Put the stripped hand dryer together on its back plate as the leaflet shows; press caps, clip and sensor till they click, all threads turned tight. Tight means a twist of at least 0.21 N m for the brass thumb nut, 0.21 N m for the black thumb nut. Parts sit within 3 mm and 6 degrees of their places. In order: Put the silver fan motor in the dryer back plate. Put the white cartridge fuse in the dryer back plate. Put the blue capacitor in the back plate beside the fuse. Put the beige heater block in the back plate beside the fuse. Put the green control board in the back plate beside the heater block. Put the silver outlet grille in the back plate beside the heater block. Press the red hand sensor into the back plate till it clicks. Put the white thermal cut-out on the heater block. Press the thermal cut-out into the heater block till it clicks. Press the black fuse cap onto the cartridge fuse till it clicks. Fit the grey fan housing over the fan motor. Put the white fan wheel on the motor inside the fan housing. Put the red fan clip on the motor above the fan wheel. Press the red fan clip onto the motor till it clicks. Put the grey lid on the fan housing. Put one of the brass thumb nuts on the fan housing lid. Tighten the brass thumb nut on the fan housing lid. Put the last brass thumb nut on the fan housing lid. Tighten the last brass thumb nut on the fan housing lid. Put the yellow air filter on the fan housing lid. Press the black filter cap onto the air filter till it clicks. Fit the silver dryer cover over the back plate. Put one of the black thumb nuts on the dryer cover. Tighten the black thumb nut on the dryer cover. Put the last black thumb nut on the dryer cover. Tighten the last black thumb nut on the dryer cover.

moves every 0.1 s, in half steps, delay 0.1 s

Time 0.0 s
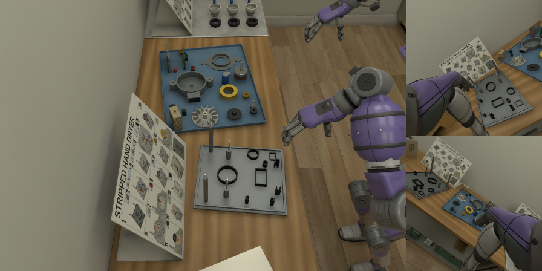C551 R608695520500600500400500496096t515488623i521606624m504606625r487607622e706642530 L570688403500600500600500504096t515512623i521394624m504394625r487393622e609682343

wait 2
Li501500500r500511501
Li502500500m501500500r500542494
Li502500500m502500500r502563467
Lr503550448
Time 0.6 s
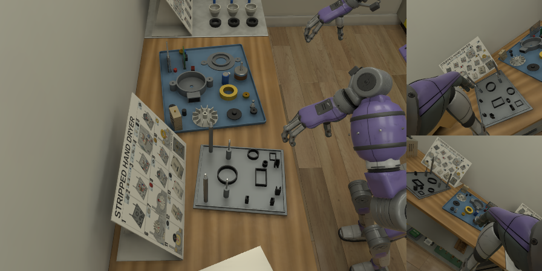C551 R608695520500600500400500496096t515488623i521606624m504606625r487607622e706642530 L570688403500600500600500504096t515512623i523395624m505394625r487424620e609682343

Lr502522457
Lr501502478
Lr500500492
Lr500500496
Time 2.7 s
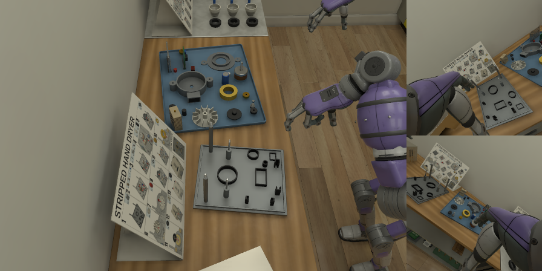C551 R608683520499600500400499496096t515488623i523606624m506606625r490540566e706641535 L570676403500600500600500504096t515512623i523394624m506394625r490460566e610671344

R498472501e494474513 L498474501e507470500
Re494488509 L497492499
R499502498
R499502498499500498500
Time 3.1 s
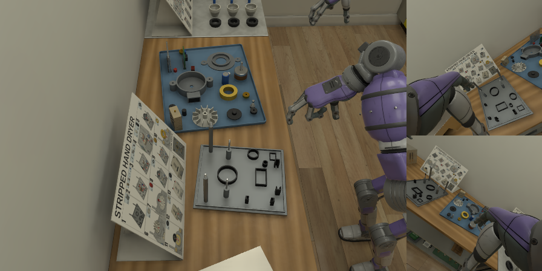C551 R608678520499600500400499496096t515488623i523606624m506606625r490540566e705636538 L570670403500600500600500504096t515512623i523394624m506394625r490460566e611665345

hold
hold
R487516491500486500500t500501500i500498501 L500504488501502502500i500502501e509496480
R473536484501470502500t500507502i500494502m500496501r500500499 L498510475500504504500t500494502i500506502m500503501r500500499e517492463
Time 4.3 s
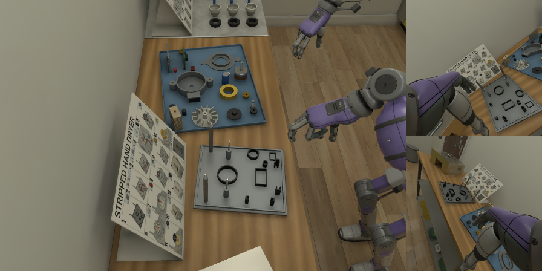C551 R592703510500600500419500441084t515497625i524595626m506597625r490540566e681656548 L569676391494600501600506496084t515503625i524405626m506403625r490460567e621664327

R455610474500454500500t500503500i500497500m500495500 L499518468500506504500t500495500i500503500m500505500
R457608477500456500500t500504500i500496500m500495500 L499520468500504504500t500494500i500505500m501505500
R466594479501462502500t500505500 L500520467500504504500t500494500m501505500
R476570484501472502500 L499522468502506503500t500495500i500505500m500505500
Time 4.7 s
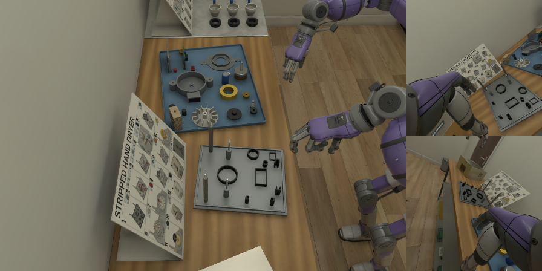C551 R583725505501600499443500418076t515500625i524591626m506591625r490540566e665672547 L569680384491600501599509492074t515499624i524410625m506409625r490460567e627667320

R487536491501486502500t500501500i500499500m500499500 L499522468500506504500t500495500m500505500
Rt500507500i500496500m500496499r500500498 L499524465500506504500t500492500i500504500r500500499
R498500501t500501500i500501500m501500500r500500499 L499524468500506504500t501481499i499509500m500509499r500500497
Ri500501500m500501500 L499526468500506504500t500497500i500504500m500504500r500500499
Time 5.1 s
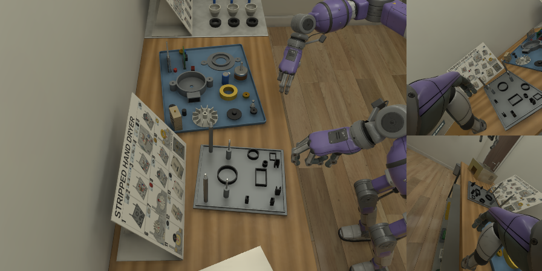C551 R580734503500600500454500411069t515504625i523588625m506588625r490540566e659679545 L568684377488599502599512488062t515492624i524415625m506415625r490460566e633671314

Rr500500501 L499528468500506504500t500498500i500502500
Rm500501500 L499530468500506504500t500493499i500505499m500505499r500500499
L500534467502506503500t499499500i500502500m500502500r500500501
L499534468502504503500t500498500i500502500m500502500
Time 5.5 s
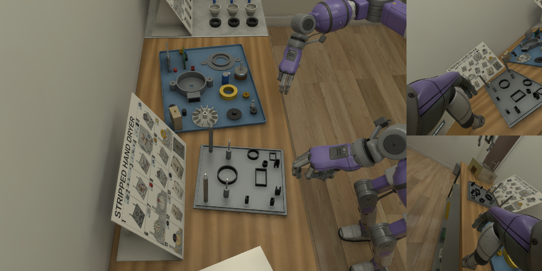C551 R580734503500600500454500411069t515505625i524589625m506589625r490540566e659679545 L568690371485599502598515484047t516483624i523421625m506420625r490460565e641674309

L497538466500504504500t500488498i500507499m500507499r500500499
L499540468500506504500t500497500i500505500m500504500r500500501
L500544467500506504500t500499501i500504501m500504501r500500501
L500544467500506504500t500501501i500500501m500500501r500500501
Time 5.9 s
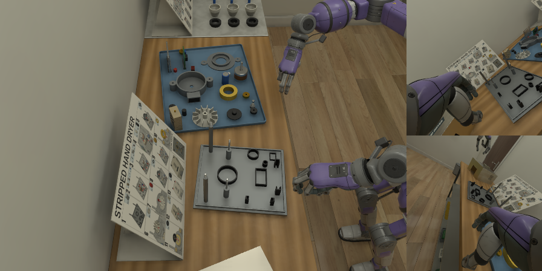C551 R580734503500600500454500411069t515505625i524589625m506589625r490540566e659679545 L567698364482598504596518481031t516474623i523428625m506427624r490460565e649677305

L499546468500506504500t501486497i499506499m500506499r500500498
L499546468500506504500t500497500i500505500m500504500r501500500
L499548468502506503500t499499500i500505500m500504500r500500501
L497548466503504505500t499501502i501504501m500504501r500500501
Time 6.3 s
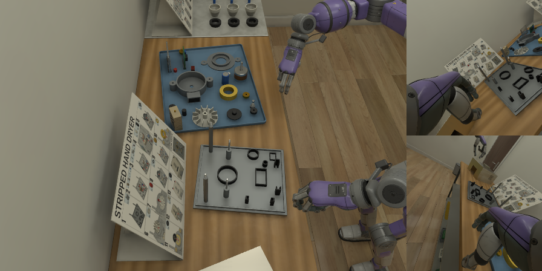C551 R580734503500600500454500411069t515505625i524589625m506589625r490540566e659679545 L567707358480598505595521477022t516468623i523432625m506431625r490460565e657678301

L497548466502504506500i500504500m500504500
L499548468500506504500t500497500i500505500m500505500
L499548468500506504500t500496500m500505500
L500544469502504503500t501493498i500504499m500503499r500500499
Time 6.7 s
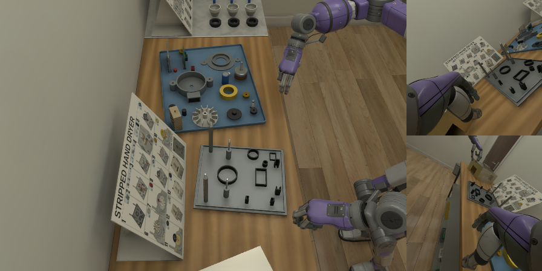C551 R580734503500600500454500411069t515505625i524589625m506589625r490540566e659679545 L566717351477597507593524473018t515470625i523437626m506436625r490460566e663679299

L500526481501502502500t500499500i500501500m500502500r499500500
L500508493m500501500r500500501
Lt499502501r500500501
hold
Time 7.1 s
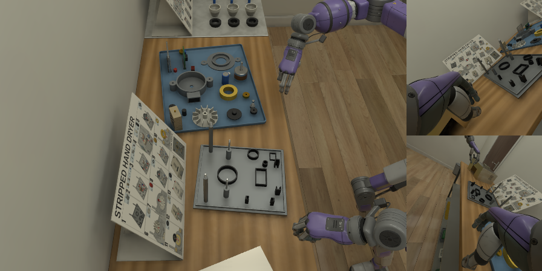C551 R580734503500600500454500411069t515505625i524589625m506589625r490540566e659679545 L566722347475597508592526471011t515466624i523440625m506439625r490460566e666679299

hold
B506496499
B517489498
B530481496
B541474495
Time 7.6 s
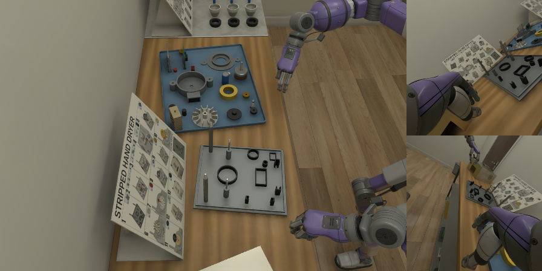C551 R577734505499600500453500412069t515505625i524589625m506589625r490540566e657679547 L563722349475596508592526471012t515467625i523440626m506439625r490460566e663679300

B550468493
L497502502 B554466493
B555465492
B550468493
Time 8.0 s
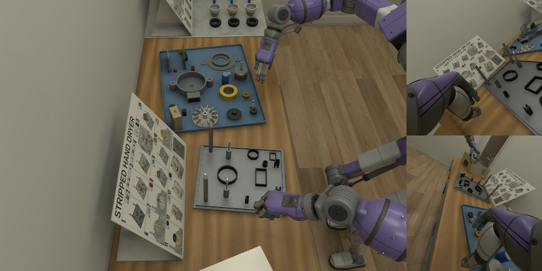C551 R557734520500600500452500412069t515505625i524589625m506589625r490540566e639679559 L540723365475597508592526469012t515467625i523440626m506439625r490460566e641679312

B545471494
B537477495
B525484497
B513491498
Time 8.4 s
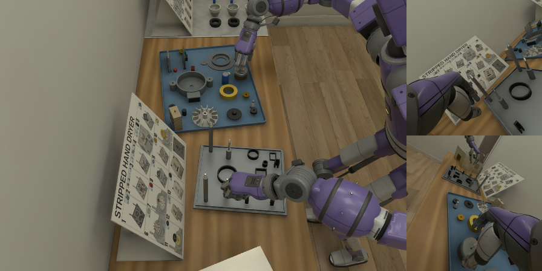C551 R540735533500600500450500413069t515505625i524589625m506589625r490540566e623679571 L520723378476597509591526468012t515467625i523440626m506439625r490460566e620679325

hold
hold
hold
hold
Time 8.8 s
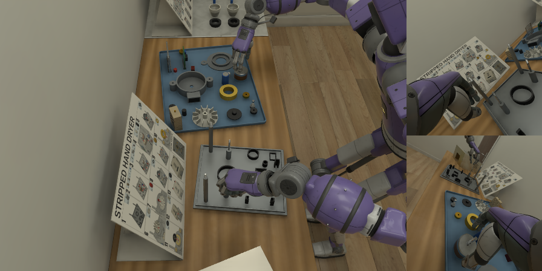C551 R539734534499600500450500413069t515505625i524589625m506589625r490540566e620679573 L519722379476597509591526468012t515467625i523440626m506439625r490460566e616679327

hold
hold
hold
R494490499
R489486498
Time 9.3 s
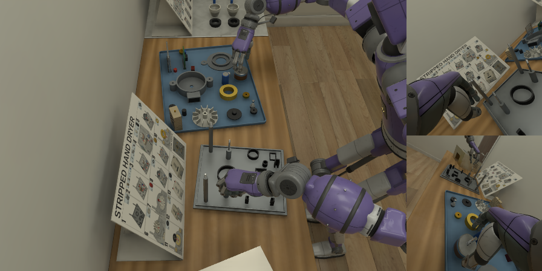C551 R539734535500600500450500413069t515505625i524589625m506589625r490540566e620679573 L519723379476597509591526468012t515467625i523440626m506439625r490460566e616679327

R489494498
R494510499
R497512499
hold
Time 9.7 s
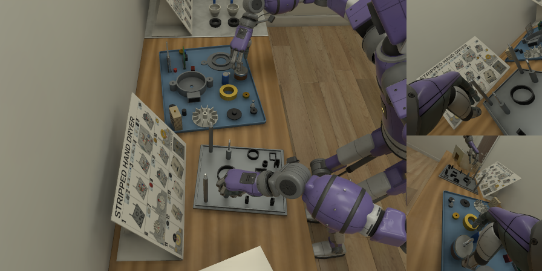C551 R537733534500600500450500413070t515505625i524589625m506589625r490540566e618680573 L519723379476597509591526468012t515467625i523440626m506439625r490460566e616679327

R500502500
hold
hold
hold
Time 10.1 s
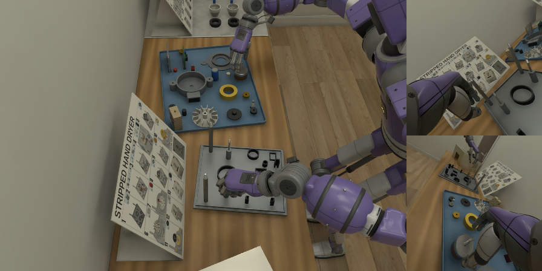C551 R537734534500600500450500413070t515505625i524589625m506589625r490540566e618681573 L519723379476597509591526468012t515467625i523440626m506439625r490460566e616679327

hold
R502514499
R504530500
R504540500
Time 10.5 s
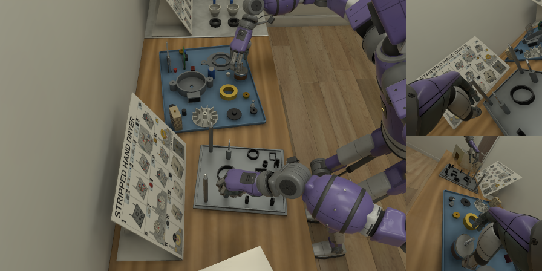C551 R537735534500600500450500413070t515505625i524589625m506589625r490540566e618681573 L519723379476597509591526468012t515467625i523440626m506439625r490460566e616679327

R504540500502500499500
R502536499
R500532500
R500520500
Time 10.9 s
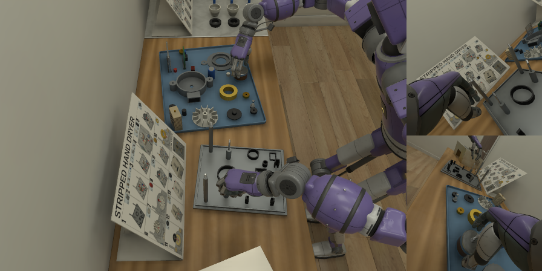C551 R538743534500600501450501413070t515505625i524589625m506589625r490540566e618683572 L519723379476597509591526468012t515467625i523440626m506439625r490460566e616679327

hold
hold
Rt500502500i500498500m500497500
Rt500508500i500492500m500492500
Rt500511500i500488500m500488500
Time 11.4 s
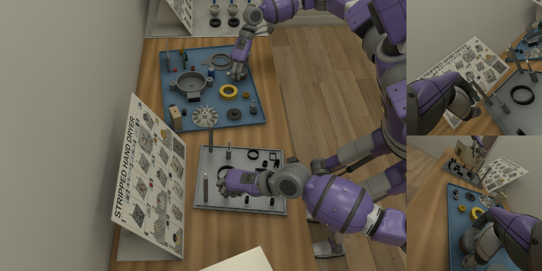C551 R538746534500600501450501413069t515505625i524588625m506589625r490540566e618684572 L519723379476597509591526468012t515467625i523440626m506439625r490460566e616679327

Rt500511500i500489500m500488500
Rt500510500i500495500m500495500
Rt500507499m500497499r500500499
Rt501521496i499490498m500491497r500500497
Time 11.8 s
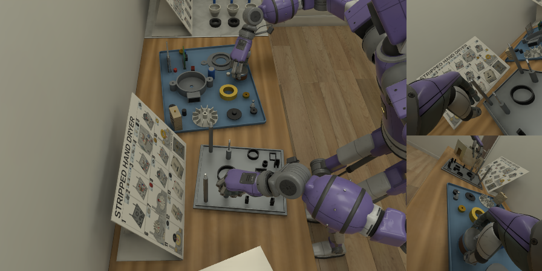C551 R538745534500600501450501413051t515514625i524579626m506579626r490540566e618684572 L519723379476597509591526468012t515467625i523440626m506439625r490460566e616679327

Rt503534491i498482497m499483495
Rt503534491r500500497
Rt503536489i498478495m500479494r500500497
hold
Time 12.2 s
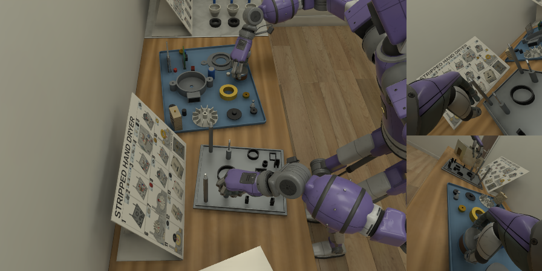C551 R538746534500600501450501413048t515516624i524579625m506579625r490540563e618684572 L519723379476597509591526468012t515467625i523440626m506439625r490460566e616679327

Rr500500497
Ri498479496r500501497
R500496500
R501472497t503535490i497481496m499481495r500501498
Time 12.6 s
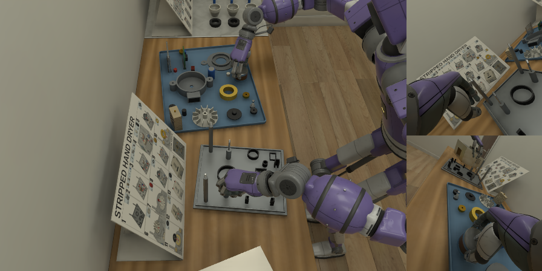C551 R538746534500600501450501413048t515516624i525578625m506578625r490541559e618684572 L519723379476597509591526468012t515467625i523440626m506439625r490460566e616679327

R501448487t503533491i497481496m499482495r500501498
R503434448498504501500t503532492i498482497m500483496
R507436406500510500500t503531492i498483497m500484496r500501499
R510444378500514500500t502530493i498484497r500501499
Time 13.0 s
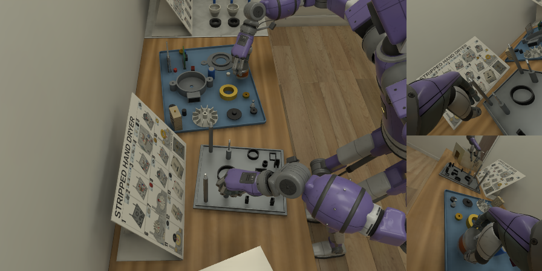C551 R539737528500600500448500414048t515515624i524578626m506578626r490542557e618682572 L519723379476597509591526468012t515467625i523440626m506439625r490460566e616679327

R511448368500514500500t502529493m500485496
R512452362497514499500t502528494e448520478
R509456364497514499500t501527494i499485497e432526467
R503458363497514499500e415532452
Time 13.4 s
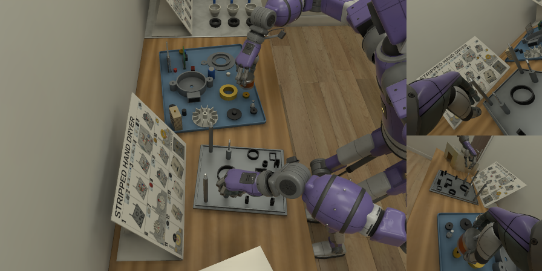C551 R541728505501600501441501419048t516515625i524578626m506578626r490543556e611685570 L519723379476597509591526468012t515467625i523440626m506439625r490460566e616679327

R497462360497514499500e401538433
R487464364498516501500t502530493i498484497e394530418
R480468361500516500500t502531492m500485495
R473472363500516500500
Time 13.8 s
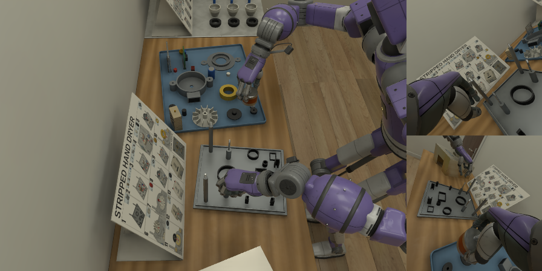C551 R539720473501600500432500426048t515515625i524577625m506578626r490543556e592692557 L519723379476597509591526468012t515467625i523440626m506439625r490460566e616679327

R467476362498514501500
R460480366498514501500
R454482368498514501500t503532492m499484496
R450486368500514500500
